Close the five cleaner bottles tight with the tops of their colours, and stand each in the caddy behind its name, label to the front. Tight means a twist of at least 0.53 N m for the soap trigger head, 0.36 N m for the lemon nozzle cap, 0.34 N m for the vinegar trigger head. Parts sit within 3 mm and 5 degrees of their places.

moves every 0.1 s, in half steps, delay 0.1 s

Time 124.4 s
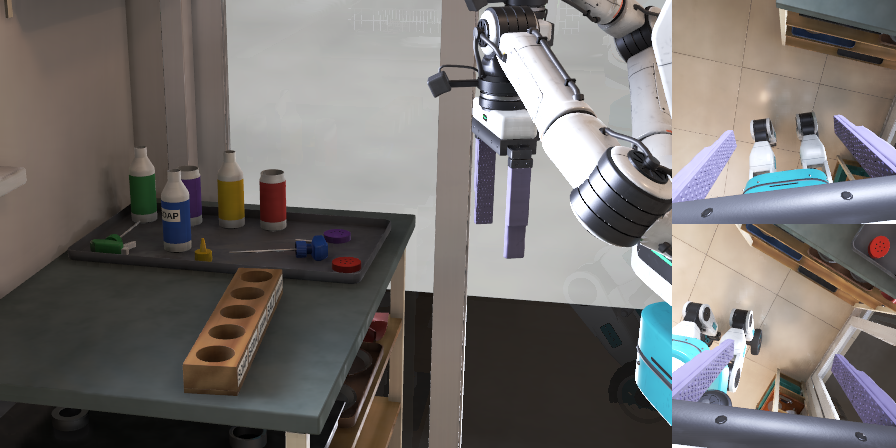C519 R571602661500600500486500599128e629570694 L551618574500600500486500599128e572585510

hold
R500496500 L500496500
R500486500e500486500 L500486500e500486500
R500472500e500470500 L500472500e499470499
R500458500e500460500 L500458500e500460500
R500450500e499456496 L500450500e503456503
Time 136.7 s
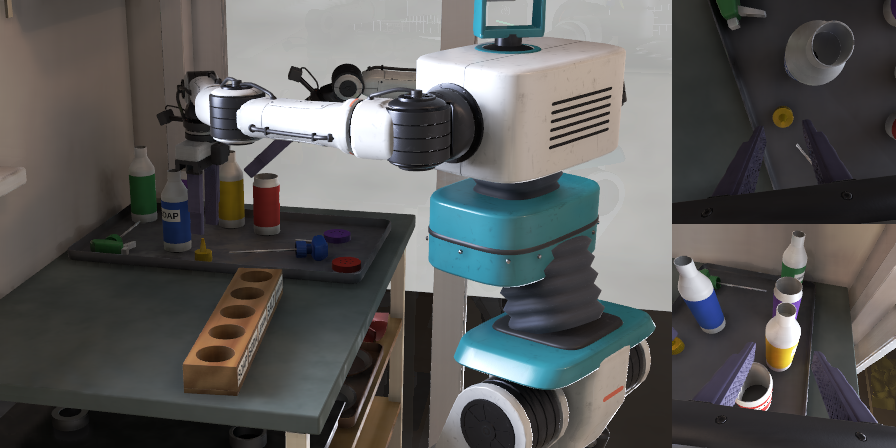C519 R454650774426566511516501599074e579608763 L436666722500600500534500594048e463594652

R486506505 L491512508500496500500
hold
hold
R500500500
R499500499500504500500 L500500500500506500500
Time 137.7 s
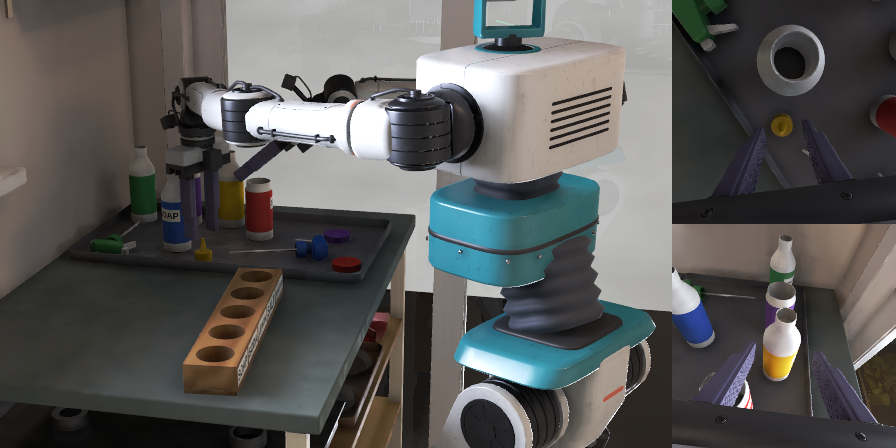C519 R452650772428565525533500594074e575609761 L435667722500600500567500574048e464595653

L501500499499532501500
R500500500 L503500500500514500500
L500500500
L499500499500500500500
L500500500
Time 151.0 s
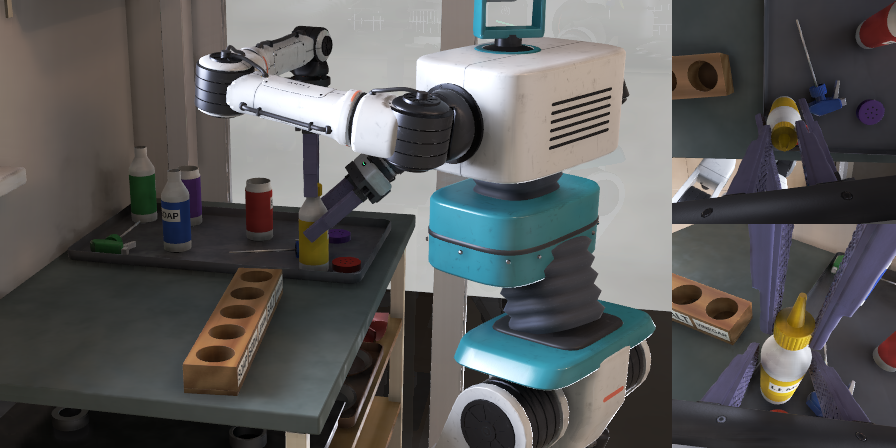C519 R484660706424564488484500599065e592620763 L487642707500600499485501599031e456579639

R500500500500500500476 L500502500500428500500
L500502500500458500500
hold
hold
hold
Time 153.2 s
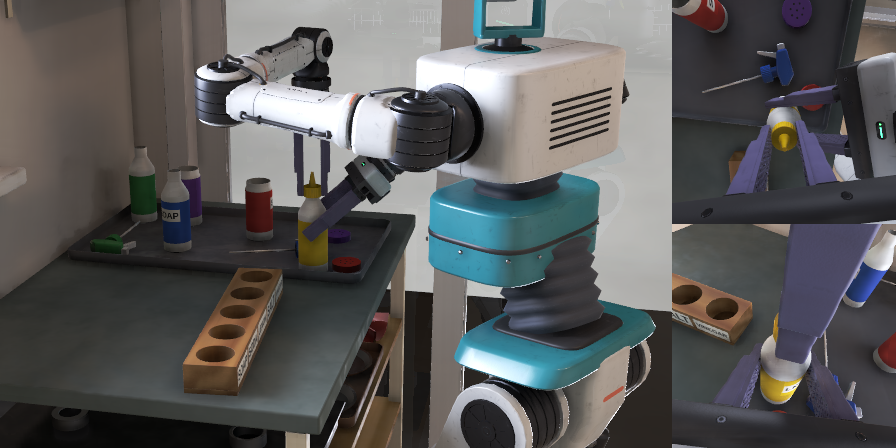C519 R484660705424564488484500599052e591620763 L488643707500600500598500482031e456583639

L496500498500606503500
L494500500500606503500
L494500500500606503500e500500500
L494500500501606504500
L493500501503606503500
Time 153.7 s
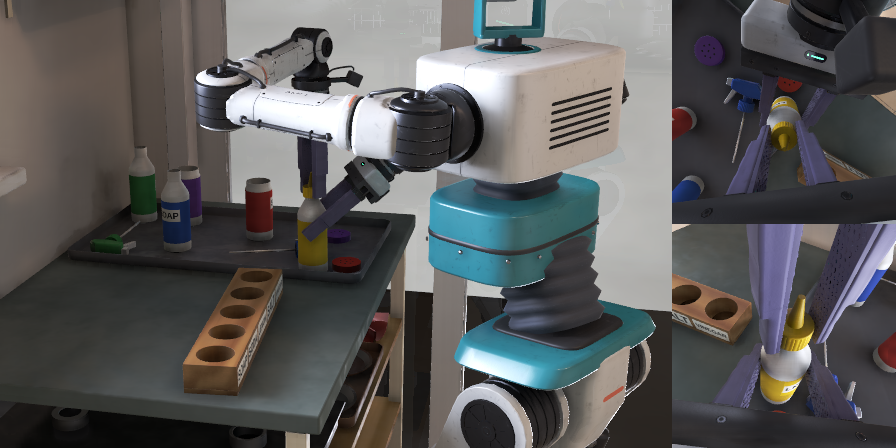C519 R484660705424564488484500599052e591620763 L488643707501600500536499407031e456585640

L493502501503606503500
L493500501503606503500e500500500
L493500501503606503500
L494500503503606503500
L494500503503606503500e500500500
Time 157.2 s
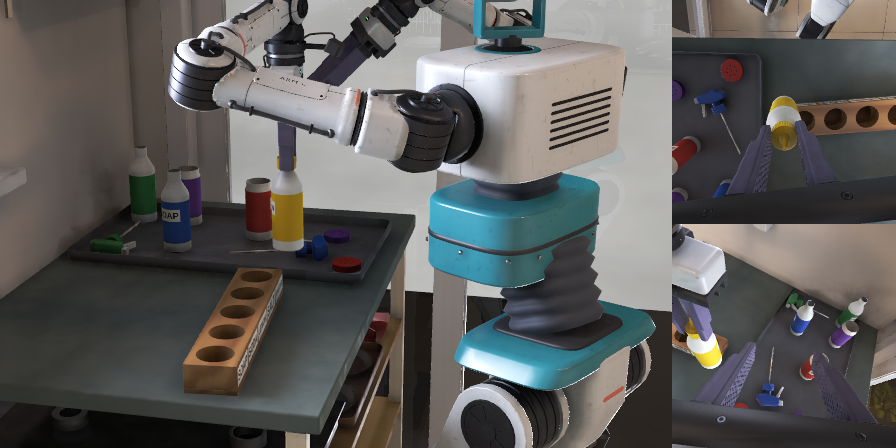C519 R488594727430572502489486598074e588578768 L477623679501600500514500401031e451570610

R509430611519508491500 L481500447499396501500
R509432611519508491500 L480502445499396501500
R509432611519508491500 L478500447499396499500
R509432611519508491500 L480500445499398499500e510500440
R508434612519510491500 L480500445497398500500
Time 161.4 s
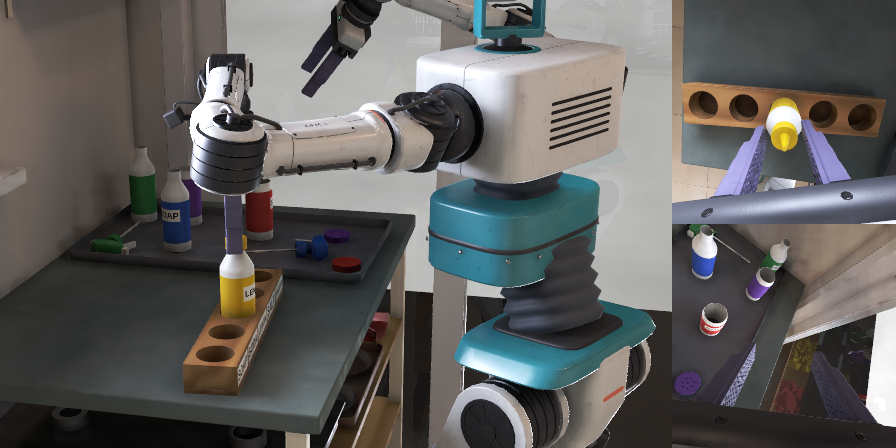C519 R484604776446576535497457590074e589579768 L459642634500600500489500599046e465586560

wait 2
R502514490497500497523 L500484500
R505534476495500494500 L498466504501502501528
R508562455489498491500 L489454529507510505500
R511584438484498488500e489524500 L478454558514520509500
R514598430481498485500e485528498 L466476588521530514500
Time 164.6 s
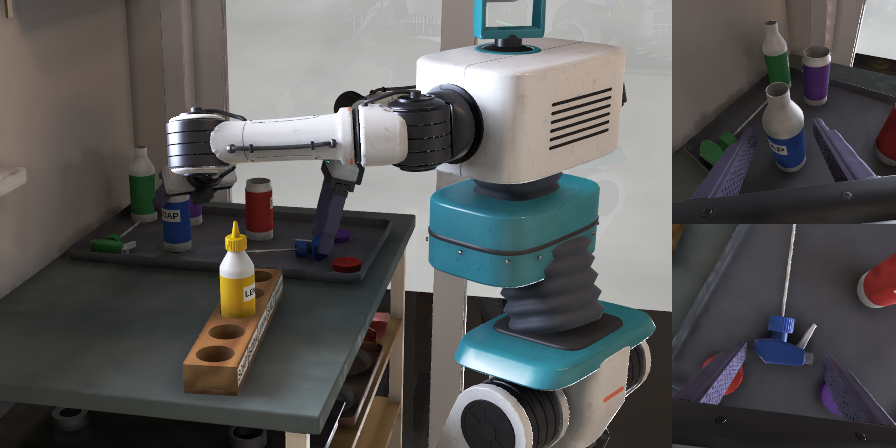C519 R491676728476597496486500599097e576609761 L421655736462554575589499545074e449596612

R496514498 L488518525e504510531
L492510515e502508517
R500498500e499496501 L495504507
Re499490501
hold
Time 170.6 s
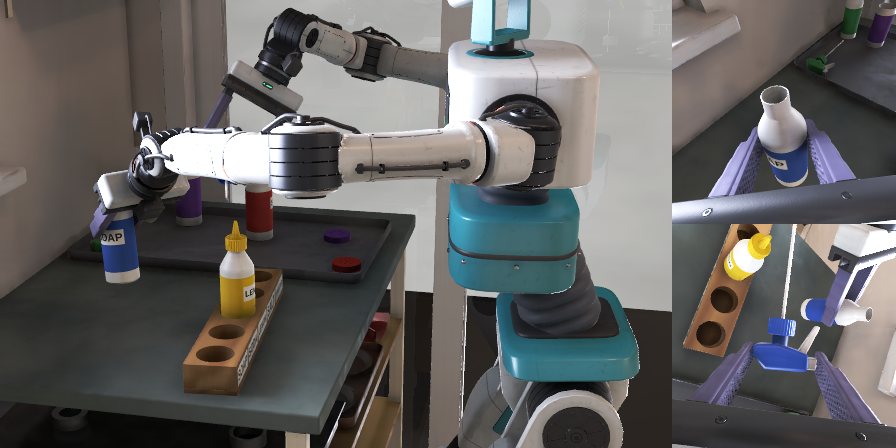C519 R448618674446578469424439477078e517587759 L413641654462562569587499549052e488589552

R468432513542432567500 L579548571510540505500
R470438503548436567500 L581556564511536506500
R469444493552442569500 L575556558511532506500
R467452482555448572500e512500510 L555550542508524503500
R469458472559452573500e507498507 L527544521504512502500
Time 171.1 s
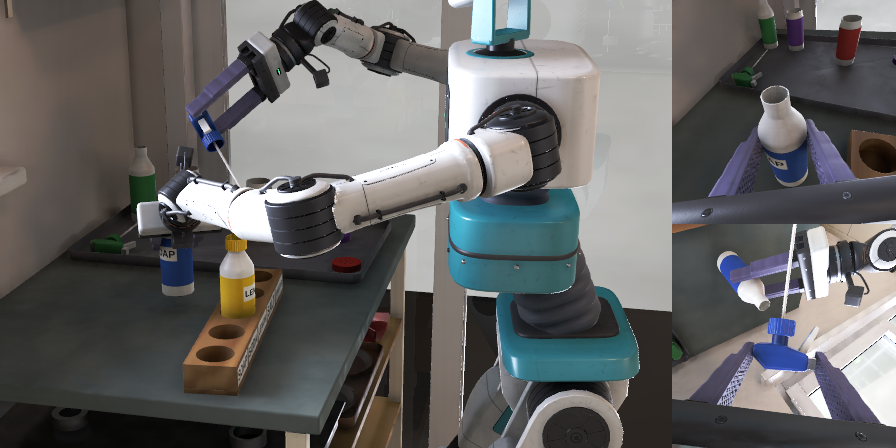C519 R439601674424552461500440420078e524587765 L433655671484554583598500520052e488608556

R470464465561460572500 L508532506501504501500
R472468463558468569500 L503524503
R479476468547476554500 L499508499
R487484480531486537500 L499502499
R493492490515494519500
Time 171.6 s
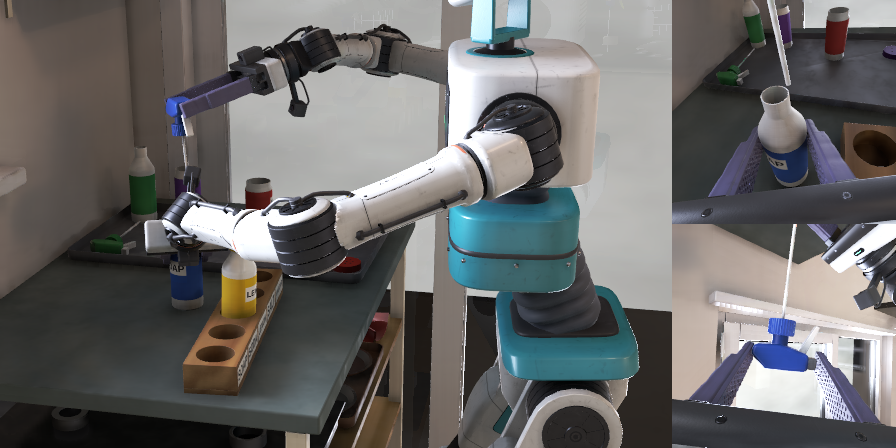C519 R433594665413525457544497410078e521587763 L434660672485553584598500518052e489611557

hold
hold
L500502500
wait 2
R499500501
R497500503
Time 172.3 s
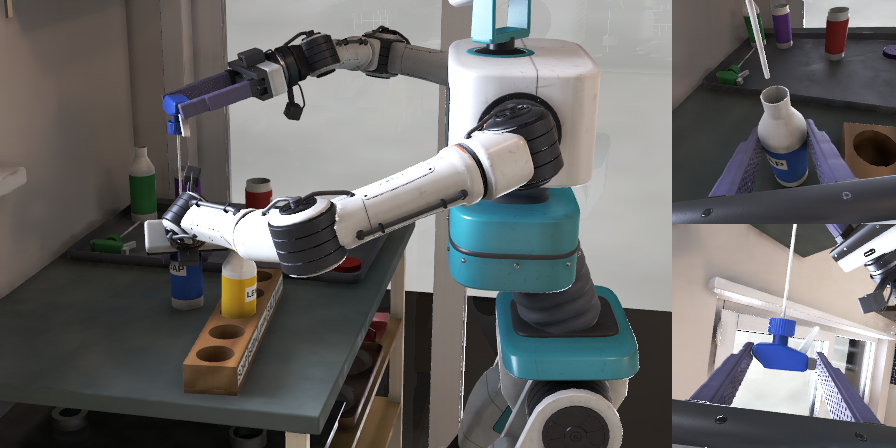C519 R432593665413524457544500410078e521588762 L434660672485553584598500518052e489611557

hold
hold
R500512500
R500528500
R501552499
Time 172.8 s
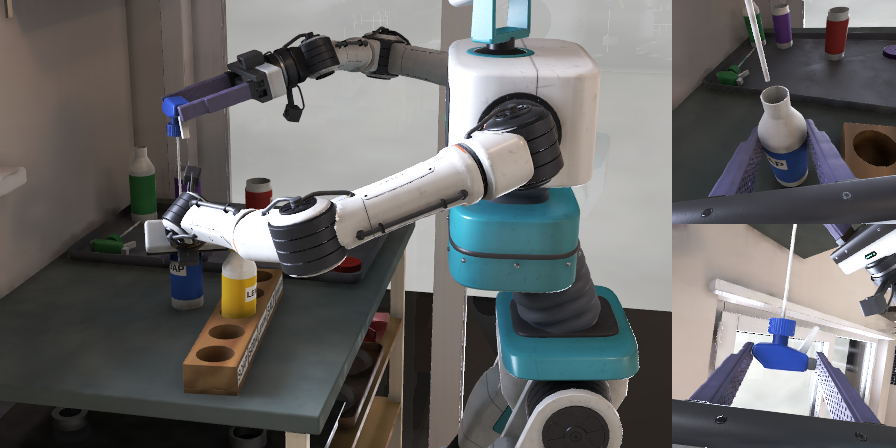C519 R432596665413524457544500410078e521589763 L434660672485553584598500518052e489611557

R501572499
R500580500
R500584500
R501584499501500499500
R501576499
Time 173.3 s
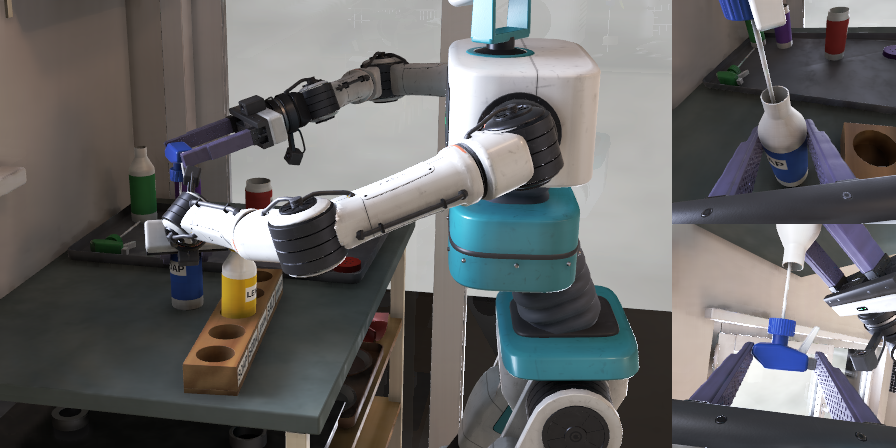C519 R433618665413524457544500410078e523603762 L434660672485553584598500518052e489611557

R500556500
R500536500
R500518500
hold
hold
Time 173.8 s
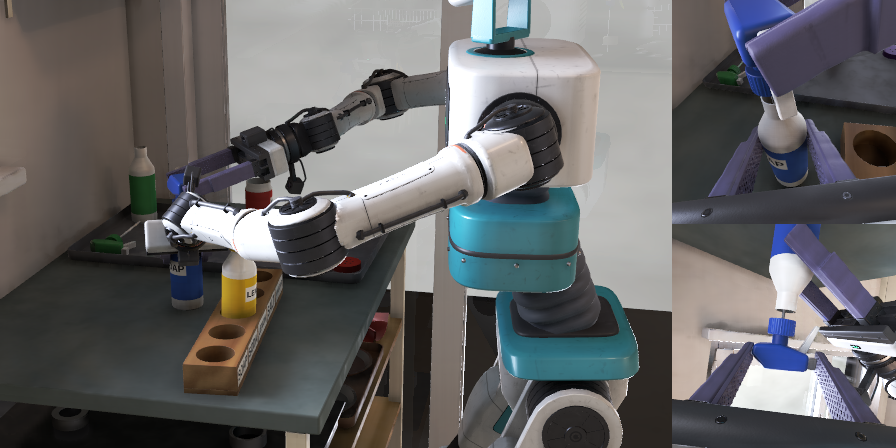C519 R433627665413525457544500410078e524608762 L434660672485553584598500518052e489611557

hold
R500502500
R501506499
R503510497499500501500
R501512499
R500510500
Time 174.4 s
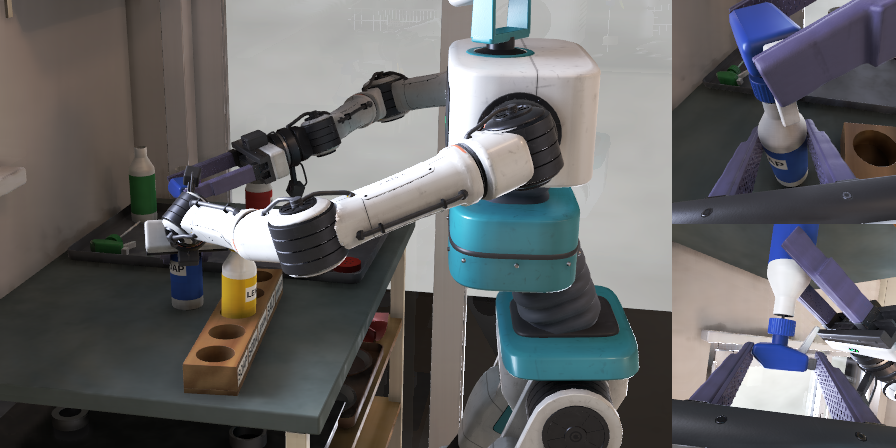C519 R433629665413524457544500410078e524610762 L434660672485553584598500518052e489611557

R500512500
R500512500
R500510500
R500510500
R500510500
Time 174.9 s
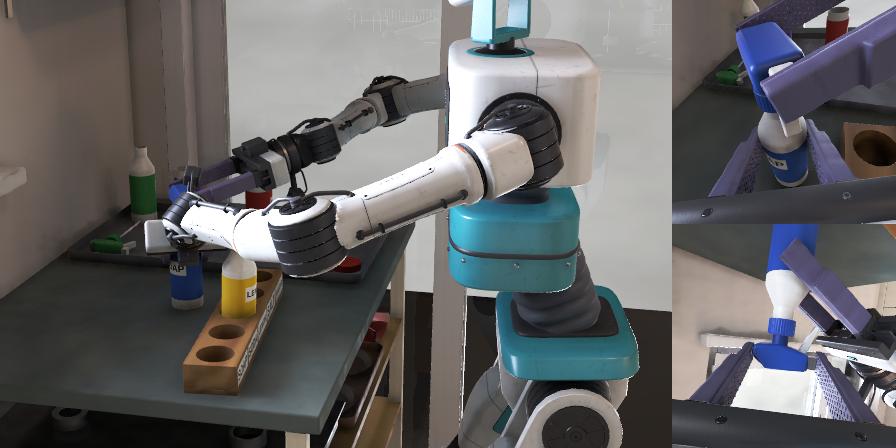C519 R433632665413524457544500410078e525612761 L434660672485553584598500518052e489611557

hold
hold
hold
R499504501501500499519
hold
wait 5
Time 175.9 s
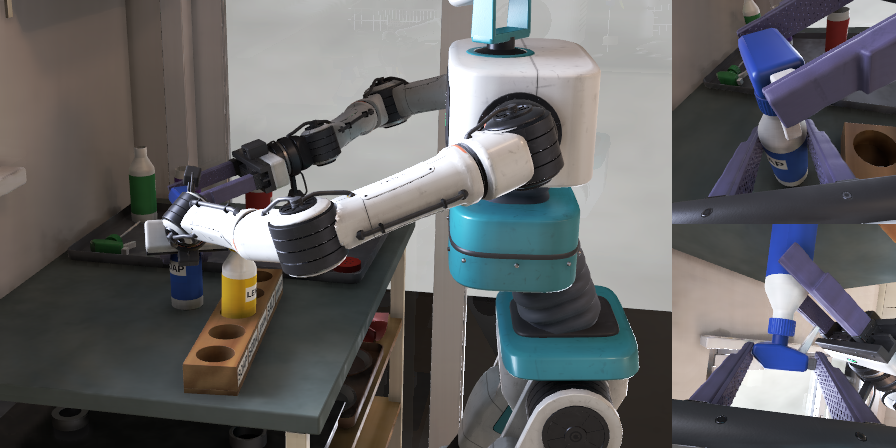C519 R433632665413524457544499410084e525612761 L434660672485553584598500518052e489611557

R499498499501500501500
R499490499
R500476500
R507454505500500500460
R525428512499500499460
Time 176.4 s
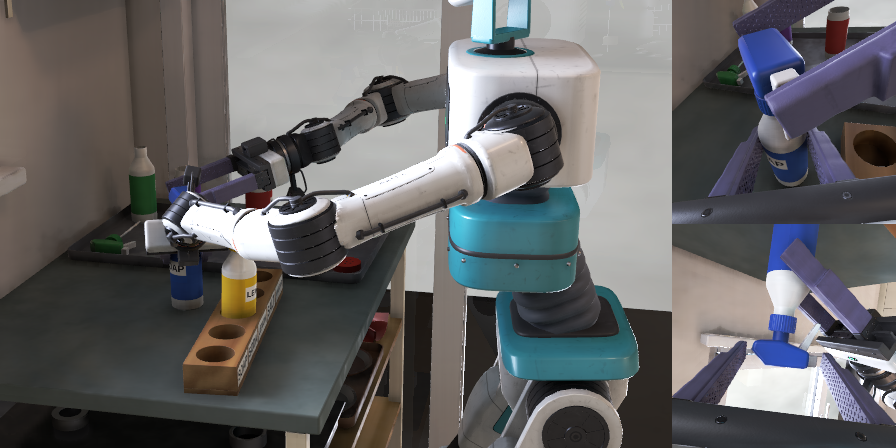C519 R433629665413524457544500410097e524609762 L434660672485553583598500518052e489611557

R535424520495504488460
R528456518485512463500
R518490511476520438471
R504508504472530422500
R493518498471540415500
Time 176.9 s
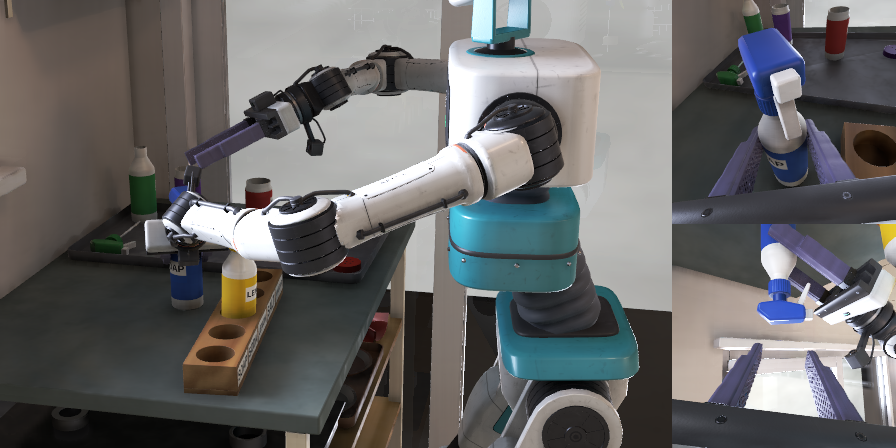C519 R440617669420546462529475408057e521592762 L434660672485553583598500518052e489611557

R487522495474550413500
R489522494481558414500
R492518494489562423500e434452401
R493514495496562430500
R493510498503560441500
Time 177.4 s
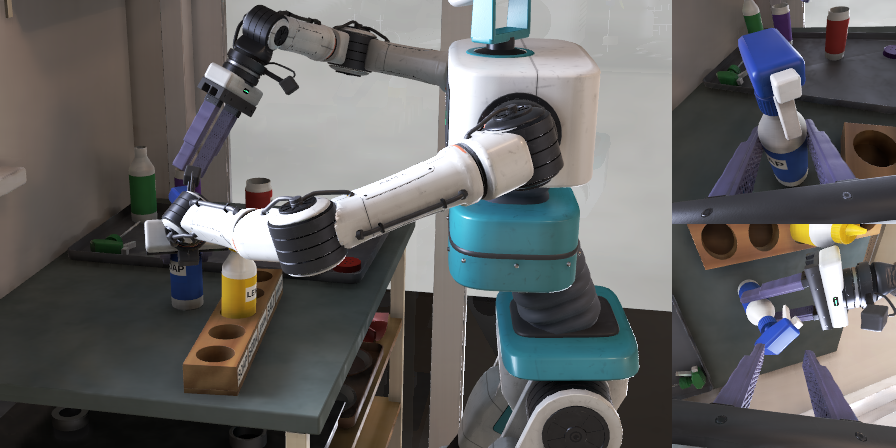C519 R436622668461590481453463420050e502580738 L434660672485553583598500518052e489611557

R493510501508554452500
R493508501510548461500
R493512501510544466500
R496536501509530478500
R496556501506516489500
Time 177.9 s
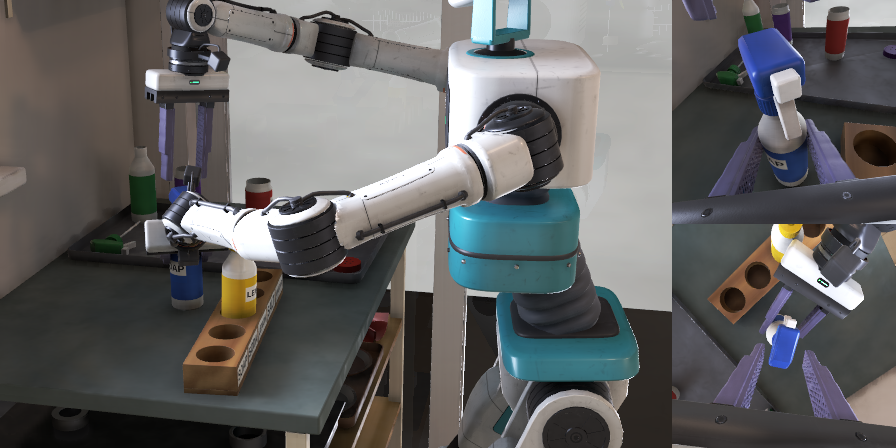C519 R435624667495600497414494449050e495576715 L434660672485553583598500518052e489611557

R497550503503508497500
R497532503500502500468
R499514501
hold
hold
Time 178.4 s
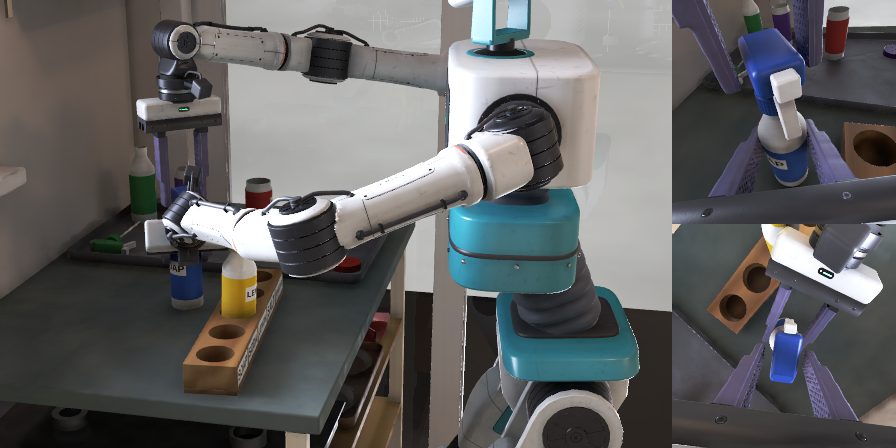C519 R435635668500600500410500456044e494581712 L434660672485553583598500518052e489611557

hold
hold
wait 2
R500500500500530500500
R500500500500560500500e499494499
R500500500501582499500
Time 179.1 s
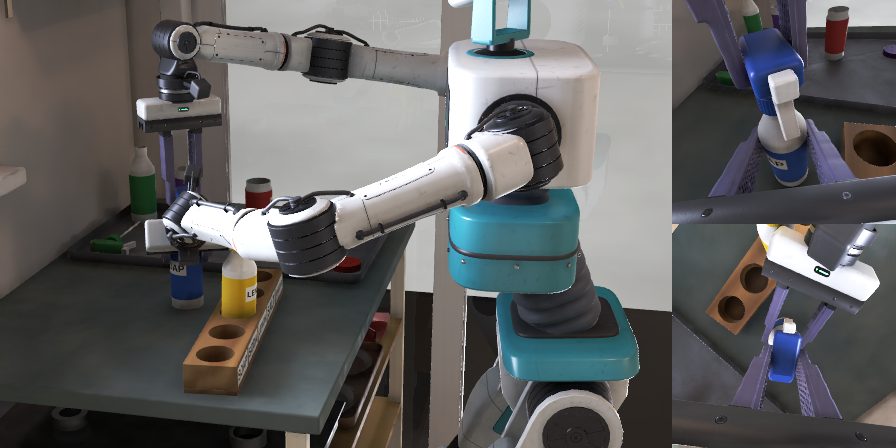C519 R435635668500600499404500471031e494581712 L434660672485553583598500518052e489611557

R500500500501596499500
R501500501501602499500
R501500501501604499500e501496499
R501500501501604499500
R501500501501604499500
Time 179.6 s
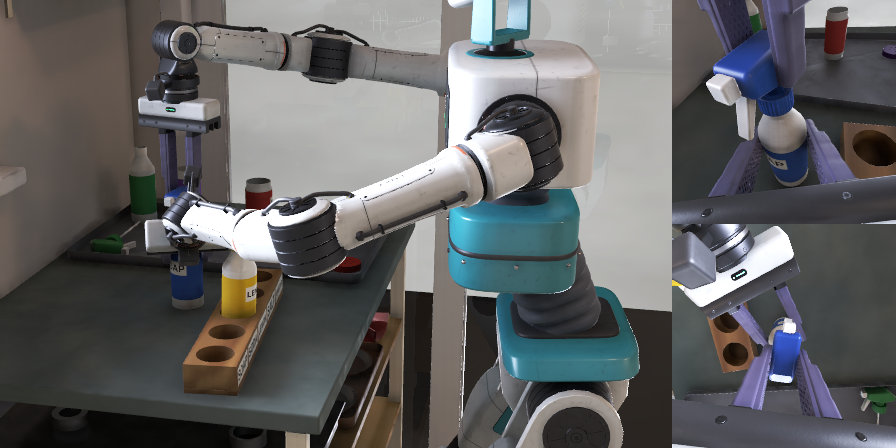C519 R435635668499600499419500559031e494581712 L434660672485553584598500517052e489612557

R503500500501604499500
R503500500500604497500e501498499
R503500500500604497500
R501500499500604497500
R501500499499604499500e499494496
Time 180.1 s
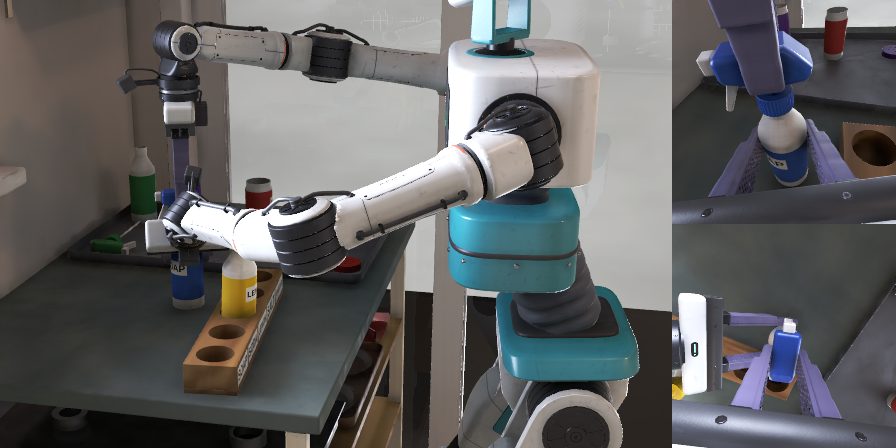C519 R434635668499600500506500600031e494581712 L434660672485553584598500517052e489612557

R501500499499604499500
R503500497499604499500
R503500497499604499500
R503500497499602499500
R500500497497602500500e499494499
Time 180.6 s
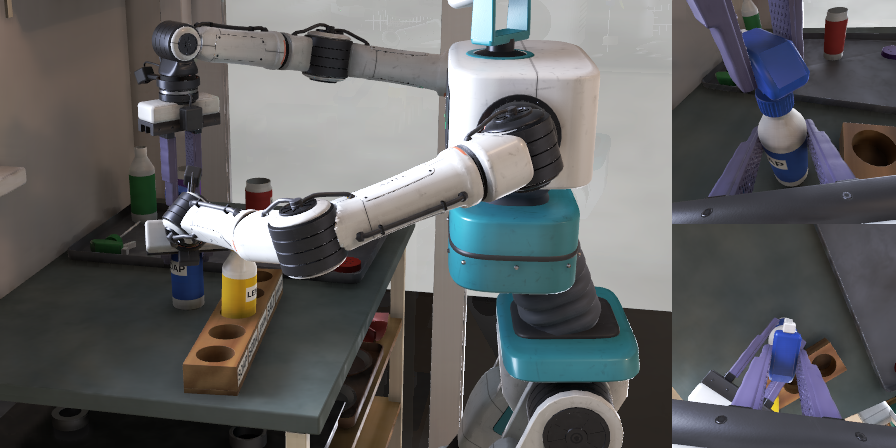C519 R435635668499600501587500549031e494581712 L434660672485553584598500517052e489612556

R500500497497604500500
R500500497497602500500
R500500497497588500500
R500500497497570500500 L499502501500500500514
R500500497497540500500 L499502501500500500513
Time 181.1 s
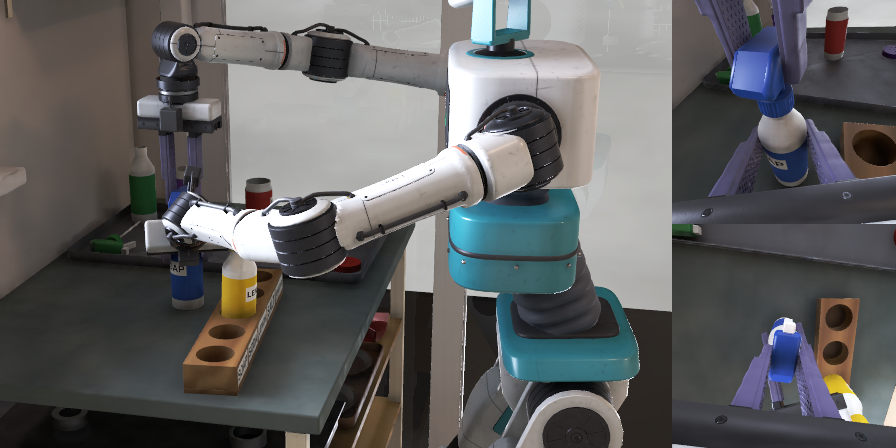C519 R435635668500600501592501462031e494581712 L434660672485553584598500518052e489612557

hold
hold
R500500503500496500500
R499498501500468500500
R499498501500436500500
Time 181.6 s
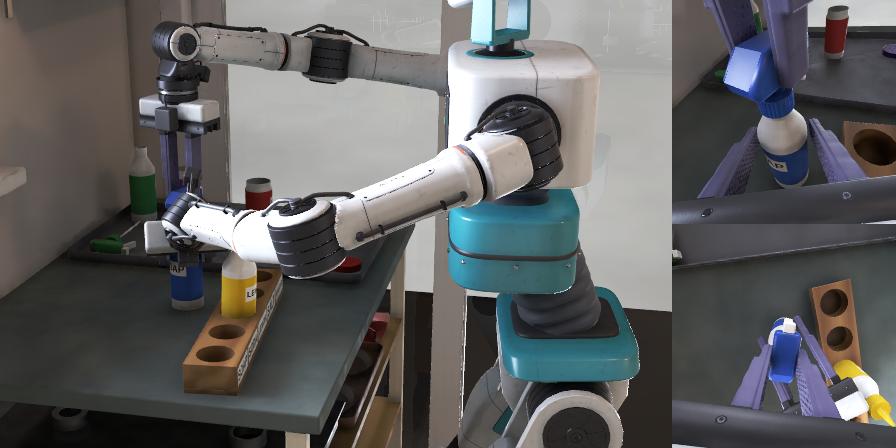C519 R435635668500600500588500453031e494581712 L434660672485553583598500518065e489612557

R500498500500412500500e501494501
R500498500500394500500
R500498500500388500500
R500502500500386500500
R500500500500386500500e501498501
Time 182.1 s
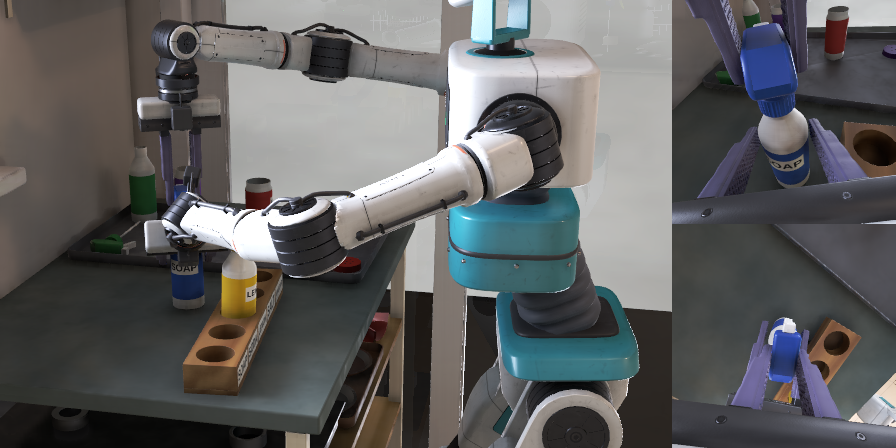C519 R435635668500600500589500546031e494581712 L434660672485553584598500518065e489612557

R501500501500386500500
R500498500500386500500
R500500500500386500500
R500500500501386501500e500496500
R500500500501386501500
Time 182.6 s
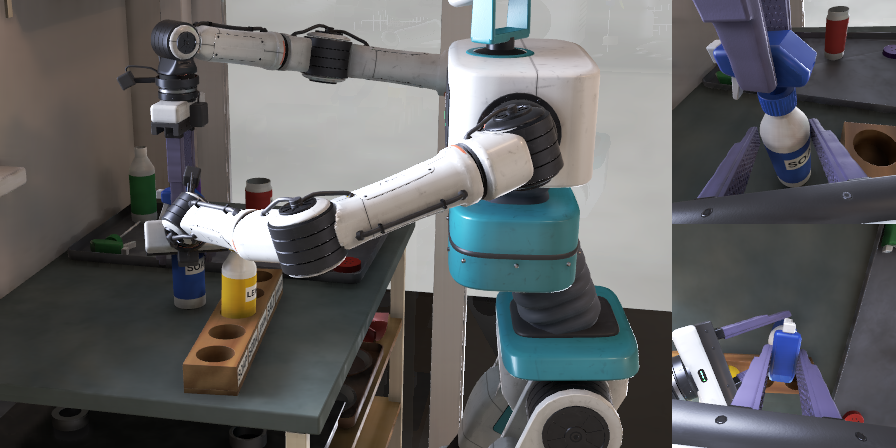C519 R435635668500600499500501600031e494581712 L434660672485553584598500518065e489612557

R500498500500386500500
R500500500500386500500e499496499
R500500500500386500500
R500500500500386500500
R500500500500386500500
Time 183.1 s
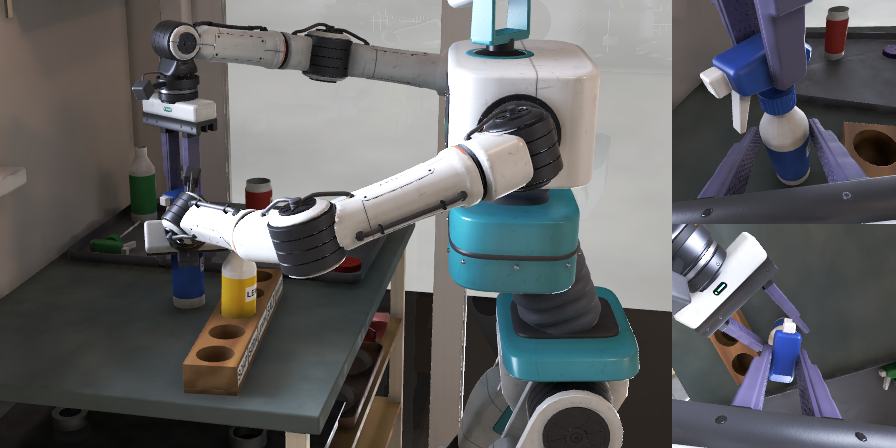C519 R435635668500600500411500545031e494581712 L434660672485553584598500518065e489612557

R500500500500386500500e501498501
R500500500500386500500
R500500500500386500500
R500500500500386500500
R500500500499386501500e499494501
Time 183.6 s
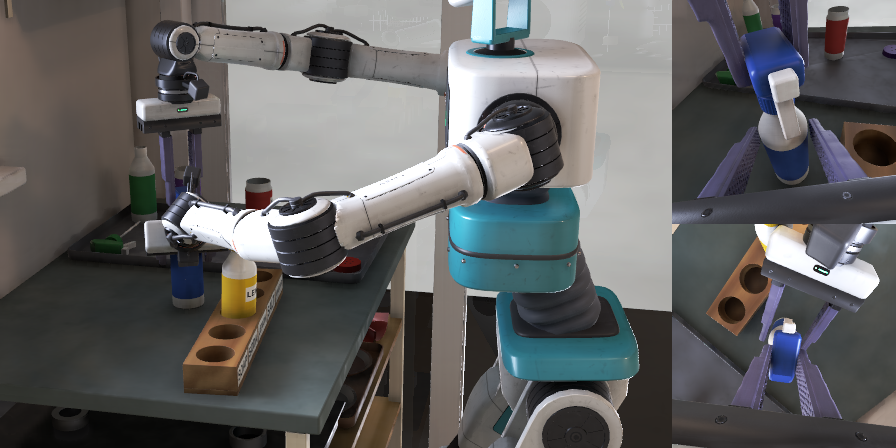C519 R435635668501600500419500442031e494581711 L434660672485553584598500518065e489612557

R500500500499386501500
R500498500500390500500
R500500500500404500500
R500502500500422500500 L500500500500500500475
R500502500500456500500
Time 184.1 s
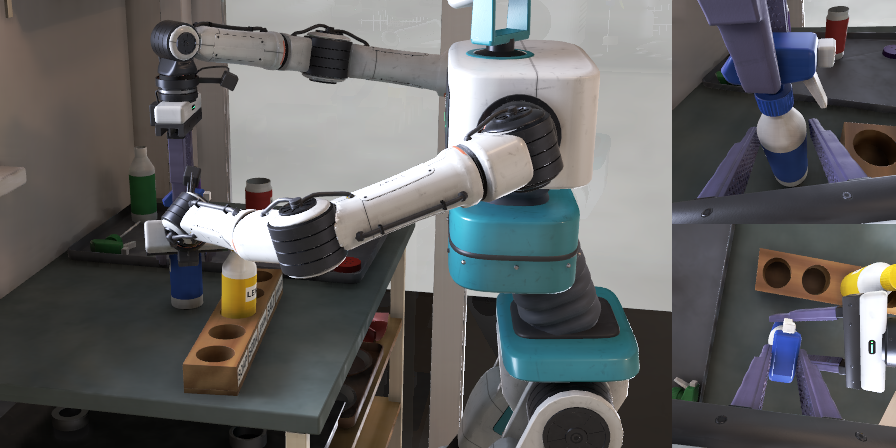C519 R435635668500600500505500400031e494581712 L434660672485553584598500518065e489612557

R500500500500486500500 L500500500
hold
hold
hold
R500500500500506500500
R500500500500532500500
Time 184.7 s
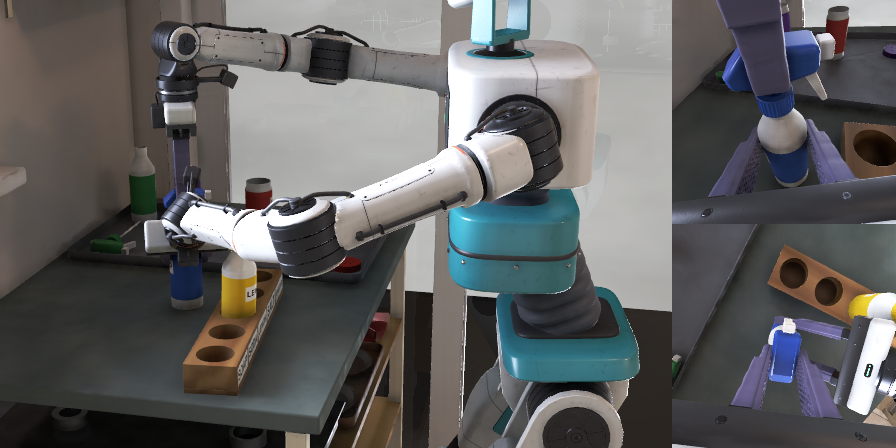C519 R435635668500600500518500402031e494581712 L434660672485553583598500518052e489612557

R500500500500562500500e500494500
R500500500501590501500
R499500501501606501500
R499500501500612500500
R499500501501614501500e500494500
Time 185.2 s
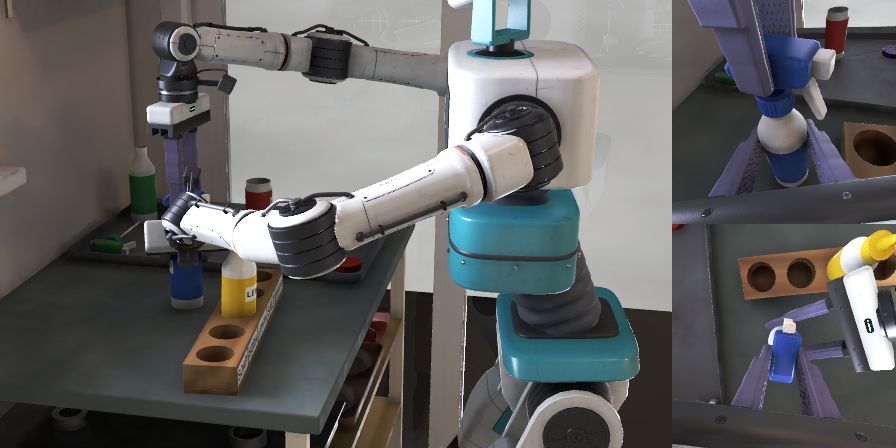C519 R435635668500600500446500416031e494581712 L434660672485553584598500517052e489612557

R499500501501616501500
R500500503501616501500
R500500503501614499500
R500500503501614499500e500496497
R501500501503614500500
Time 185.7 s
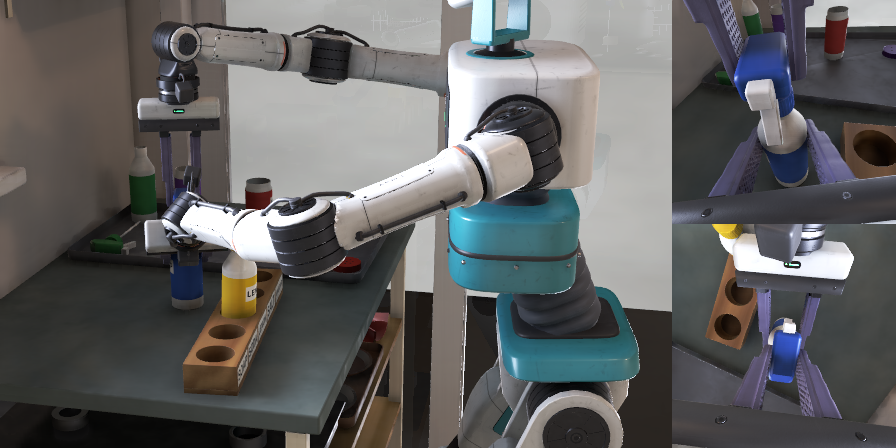C519 R435635668500600499401500510031e494581712 L434660672485553583598500517052e489612557

R501500501503614500500
R501500501501614499500
R501500501501616499500e500496497
R503500500501616499500
R503500500501614499500
